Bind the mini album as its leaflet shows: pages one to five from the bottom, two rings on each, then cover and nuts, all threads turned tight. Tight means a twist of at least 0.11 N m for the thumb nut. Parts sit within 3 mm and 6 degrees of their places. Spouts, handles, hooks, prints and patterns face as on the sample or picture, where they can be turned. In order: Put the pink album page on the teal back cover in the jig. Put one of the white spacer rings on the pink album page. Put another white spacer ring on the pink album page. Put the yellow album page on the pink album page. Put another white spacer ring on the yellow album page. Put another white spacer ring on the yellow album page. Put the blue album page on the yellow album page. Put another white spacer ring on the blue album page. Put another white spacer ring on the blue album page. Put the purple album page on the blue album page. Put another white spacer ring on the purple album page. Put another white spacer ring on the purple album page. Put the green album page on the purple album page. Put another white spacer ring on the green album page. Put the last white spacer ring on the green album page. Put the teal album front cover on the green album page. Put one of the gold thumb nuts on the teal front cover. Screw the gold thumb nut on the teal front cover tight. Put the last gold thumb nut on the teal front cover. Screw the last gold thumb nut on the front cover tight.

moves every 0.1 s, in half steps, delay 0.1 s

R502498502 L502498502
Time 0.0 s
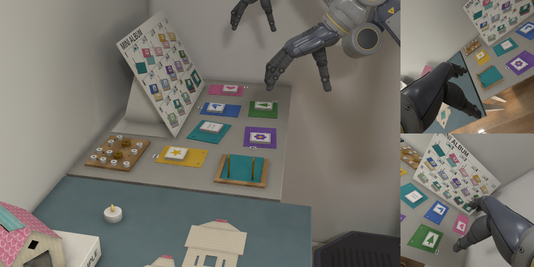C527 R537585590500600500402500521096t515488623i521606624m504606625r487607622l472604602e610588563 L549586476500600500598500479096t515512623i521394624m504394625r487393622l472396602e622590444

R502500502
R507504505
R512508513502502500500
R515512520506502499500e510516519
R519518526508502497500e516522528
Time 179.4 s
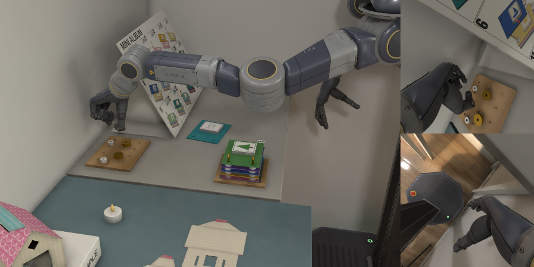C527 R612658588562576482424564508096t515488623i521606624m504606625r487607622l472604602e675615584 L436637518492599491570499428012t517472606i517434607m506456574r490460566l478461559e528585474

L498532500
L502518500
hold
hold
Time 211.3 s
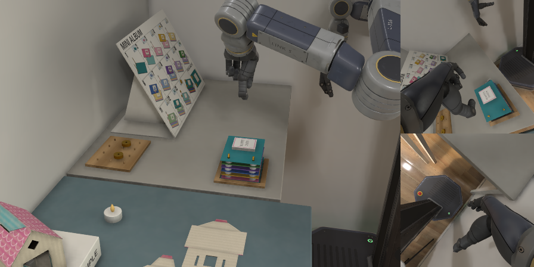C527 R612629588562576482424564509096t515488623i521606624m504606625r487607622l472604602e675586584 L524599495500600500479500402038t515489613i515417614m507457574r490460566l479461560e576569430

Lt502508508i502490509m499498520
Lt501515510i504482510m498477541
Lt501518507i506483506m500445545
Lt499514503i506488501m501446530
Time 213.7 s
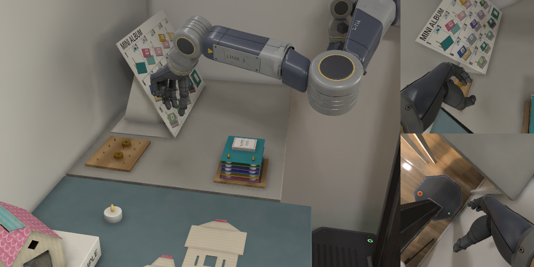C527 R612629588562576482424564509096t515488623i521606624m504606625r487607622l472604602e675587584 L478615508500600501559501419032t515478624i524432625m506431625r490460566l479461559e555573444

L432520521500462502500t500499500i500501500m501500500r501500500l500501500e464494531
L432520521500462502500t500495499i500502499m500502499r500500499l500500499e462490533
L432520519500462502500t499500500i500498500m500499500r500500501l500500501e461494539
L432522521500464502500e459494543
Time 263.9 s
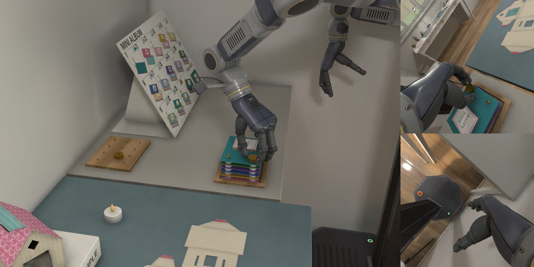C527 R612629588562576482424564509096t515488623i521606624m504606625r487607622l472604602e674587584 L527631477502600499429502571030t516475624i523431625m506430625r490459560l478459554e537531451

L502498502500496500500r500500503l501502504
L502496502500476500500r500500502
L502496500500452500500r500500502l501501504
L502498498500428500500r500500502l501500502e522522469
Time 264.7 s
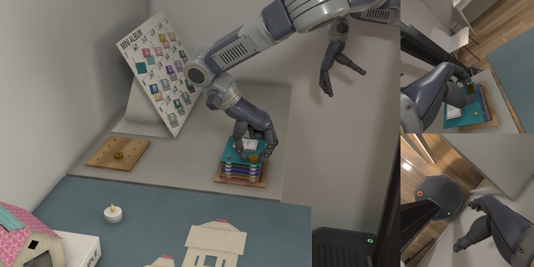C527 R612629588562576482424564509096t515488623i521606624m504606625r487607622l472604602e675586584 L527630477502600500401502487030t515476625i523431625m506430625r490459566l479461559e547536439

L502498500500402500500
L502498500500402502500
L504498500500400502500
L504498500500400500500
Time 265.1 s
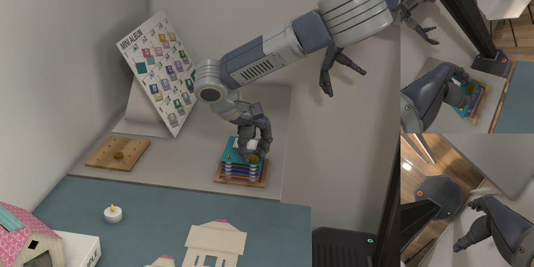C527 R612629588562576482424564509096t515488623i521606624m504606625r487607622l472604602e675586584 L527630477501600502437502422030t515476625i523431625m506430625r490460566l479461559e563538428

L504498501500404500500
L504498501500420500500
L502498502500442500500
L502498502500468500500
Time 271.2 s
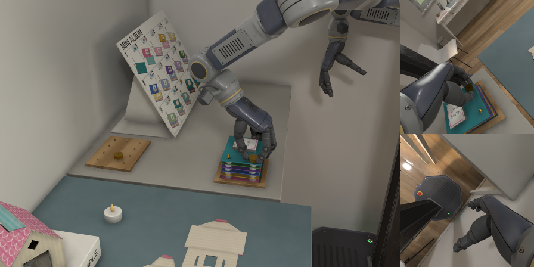C527 R612629588563576482424564509096t515488623i521606624m504606625r487607622l472604602e675587584 L527631477502600499407502537016t516468624i523436625m506437625r491460563l479461557e540534446

L504498501500542500500t500483494i499508497m500508496
L502498500500540500500t500486496i499507498m500506498l500500499
L502498500500526500500t500496499i499503500m500501500r500500501l500501501
Lt500501500i500501500m500498500
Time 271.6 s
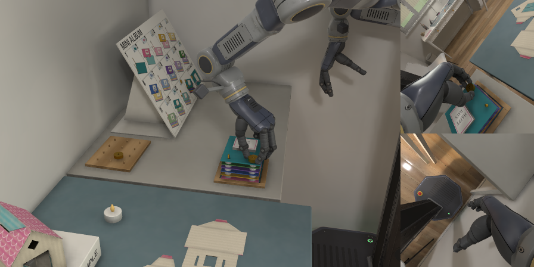C527 R612629588562576482424564508096t515488623i521606624m504606625r487607622l472604602e674587584 L527631477502600499420502561016t517468624i524435625m506439624r491460561l479461555e538533449

Lt499503500i500499500m500497500
Lt499504500i500498499m500495500
Lt500504500i500496500m500495501
L502498502t500503500i500497500m500496500
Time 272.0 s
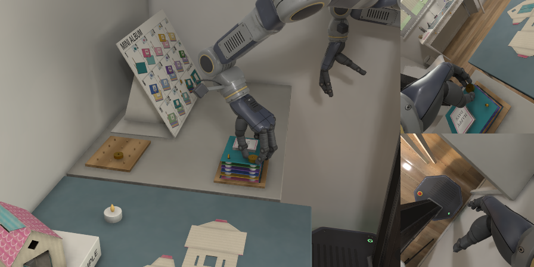C527 R612629588562576482424564508096t515488623i521606624m504606625r487607622l472604602e674587584 L527631477502600499421502561024t516472624i523433625m506434625r491460562l479461556e538532449

Lt500503500i500499500r500500502l500500501
L502498502500496500500t499502500l500500502
L502496500500476500500i500499500m500499500l500500503
L502496500500450500500t499501500i500499500r499500502l500500502
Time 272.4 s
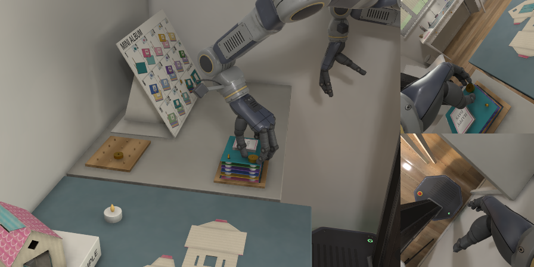C527 R612629588562576482424564508096t515488623i521606624m504606625r487607622l472604602e674587584 L527630477502600499416502555028t516475624i524431625m506432625r491460564l479461558e539533448

L502498500500422500500
L502498500500404500500l500500501
L502498498500396500500
L502498498500394500500
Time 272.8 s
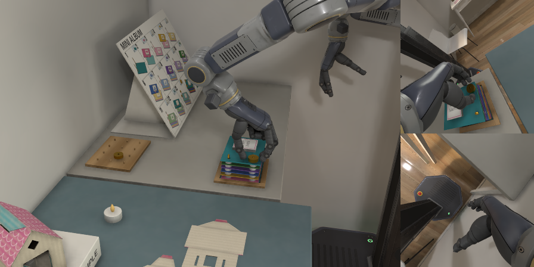C527 R612629588562576482424564509096t515488623i521606624m504606625r487607622l472604602e674587584 L527630477502600500401502489030t515475624i524430625m506431625r490460565l479461559e547536440

L502498500500394502500
L504498500500396502500
L504498500500396500500
L504498501500394500500
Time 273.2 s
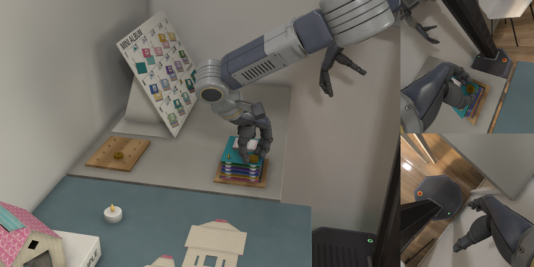C527 R612629588562576482424564509096t515488623i521606624m504606625r487607622l472604602e674587584 L527630477501600501439502421030t515475624i524430625m506431625r490460566l479461560e563538428

L504498501500394500500
L504498500500396500500
L504498501500396502500
L504498503500396502500
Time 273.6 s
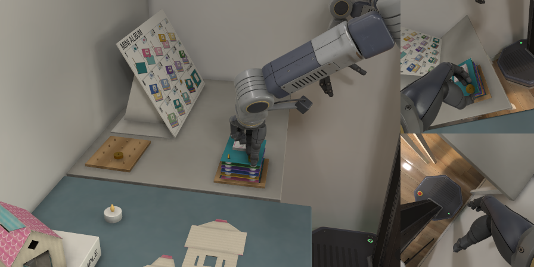C527 R612629588562576483424564509096t515488623i521606624m504606625r487607622l472604602e674587584 L527630477500600502515502401030t515475624i524430625m506431625r490460566l479461560e583535421

L504498503500402500500
L502500502500408500500
L500500502500424502500
L499498504500442502500
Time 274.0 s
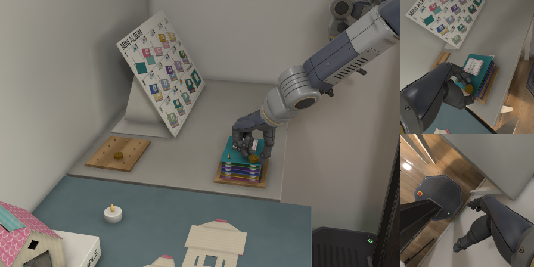C527 R612629588562576483424564509096t515488623i521606624m504606625r487607622l472604602e674587584 L528630477499600502574502433030t515475624i524430625m506431625r490460566l479461560e585523422

L499496504500454502500e456466518
L500498502498458502500e471488510
L500500500498456500500e486508502
L500500502500438500500e491528495
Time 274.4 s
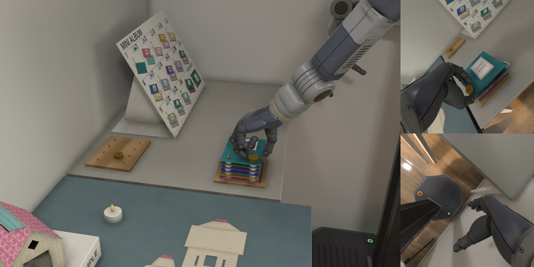C527 R612629588562576482424564509096t515488623i521606624m504606625r487607622l472604602e674587584 L528630477498600501593502463030t515475624i524430625m506431625r490460566l479461560e578519424

L500498502500414500500e501568488
L504498501498412500500e516602482
L504500500498428498500e513600488
L502500500498456498500
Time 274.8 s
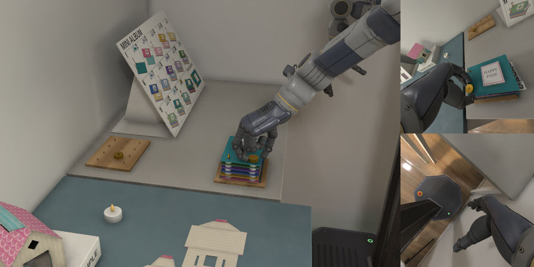C527 R612629588562576482424564509096t515488623i521606624m504606625r487607622l472604602e675586584 L528630477498600500598502522030t515475624i524430625m506431625r490460566l479461560e580537421

hold
hold
L500498502500500502500
L500498502
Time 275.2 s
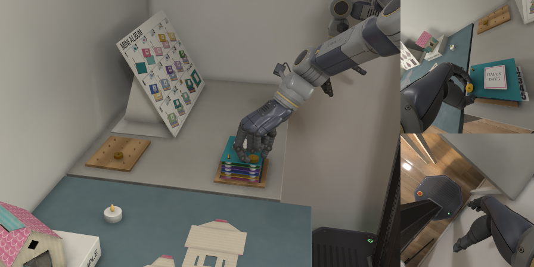C527 R612629588562576482424564509096t515488623i521606624m504606625r487607622l472604602e675587584 L528630477498600499596502529030t515475624i524430625m506431625r490460566l479461560e580540422

hold
L500490502
L500476502
L479470507500502500500t500498500i500501500
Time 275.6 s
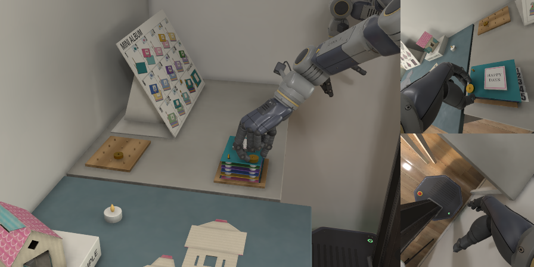C527 R612629588562576482424564509096t515488623i521606624m504606625r487607622l472604602e674587584 L528628477498600500596502529030t515475624i524430625m506431625r490460566l479461560e580538422

L449474514500508500500t500501500i500500501e457468513
L424484523500512500500t500497500i500501500m500501500e436474522
L407492528500514500500t500501500m500499500e427484531
L399498531500514500500t500496499i500503499m500501500e428490533
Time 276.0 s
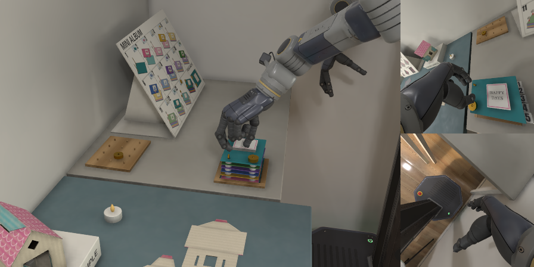C527 R612629588562576482424564509096t515488623i521606624m504606625r487607622l472604602e675586584 L512624481498600500598502521028t516474624i523431625m506431625r490460566l479461560e568533426

L399500531500514500500t499501500i501500500e430490537
L401498528500514502500i500500501m500500501e434488540
L403496528500514502500
L403498530500514502500
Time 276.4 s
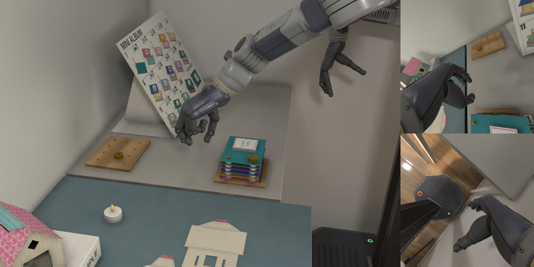C527 R612629588562576483424564509096t515488623i521606624m504606625r487607622l472604602e675586584 L490624488499600500599501510028t515474624i524432626m506431625r490460566l479461560e553530435

L401498530500514502500e442496552
L403500528500514500500
L401498528500514500500
L401496528500514502500e458530548
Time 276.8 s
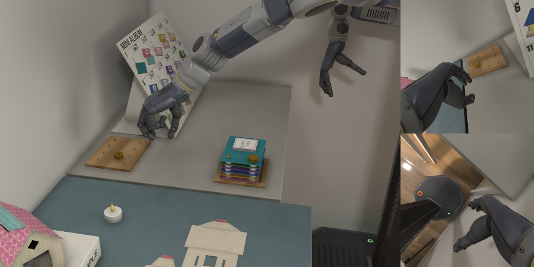C527 R612629588562576482424564509096t515488623i521606624m504606625r487607622l472604602e675586584 L467625494499600500600501500028t515475624i524432626m506431626r490460566l479461560e540530447

L403498528500514502500
L416508523500512502500
L432520519498510502500
L455534512498508502500
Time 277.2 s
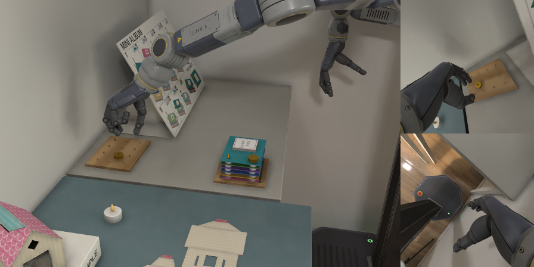C527 R612629588562576482424564509096t515488623i521606624m504606625r487607622l472604602e675586584 L448627500499600500599501490028t515475624i524432626m506431626r490460566l479461560e533539457

L476544505e488542530
L490542501e495532521
L498534500500500500500e498526514
L502522500
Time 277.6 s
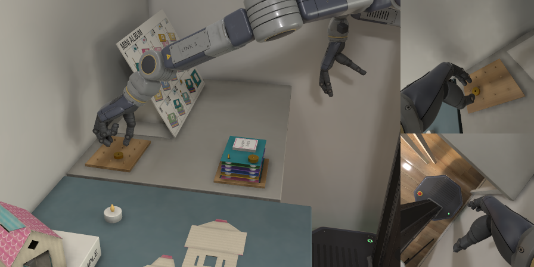C527 R612629588562576482424564508096t515488623i521606624m504606625r487607622l472604602e675586584 L444635501498600500599502488028t515475624i524432626m506431626r490460566l479461560e531547462

hold
hold
hold
hold
L504508500
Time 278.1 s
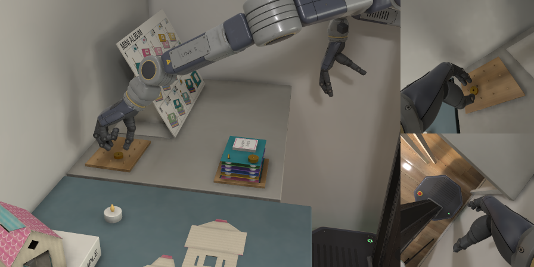C527 R612629588562576482424564508096t515488623i521606624m504606625r487607622l472604602e675586584 L444637501498600500599502488028t515475624i524432626m506431626r490460566l479461560e531548463

L504518501
L502520502500498500500
L502514502
L502512502
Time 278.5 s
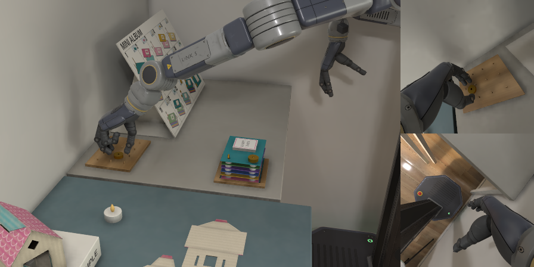C527 R612629588562576482424564509096t515488623i521606624m504606625r487607622l472604602e675586584 L444640500499600500599501489028t515475624i524432626m506431626r490460566l479461560e531551464

L502512502
L502506502
hold
L502498500
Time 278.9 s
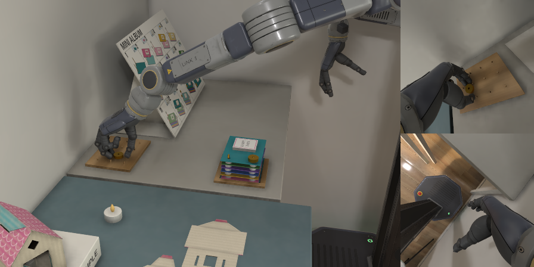C527 R612629588562576482424564508096t515488623i521606624m504606625r487607622l472604602e675586584 L444643501498600500599502489028t515475624i524432626m506431626r490460566l479461560e531552465

Lt500496501i500507500m500506500
hold
Lt500496500i500506499
Lt500499499i500503499m500501499
Lt501493498i499506498m500503498l500500499
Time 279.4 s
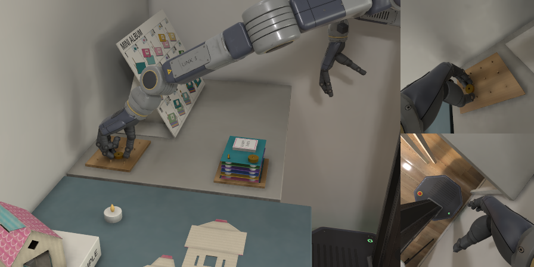C527 R612629588562576482424564508096t515488623i521606624m504606625r487607622l472604602e675586584 L444643501498600500599502489020t515472625i524437626m506436626r490460566l479461560e531552465

Lt501486496i499508497m500506497r500500497l501500497
Lt502482495i499510497m500507497
Lr500500497l501499497
Lt502487496i499508498m500505498r500500497l501499497
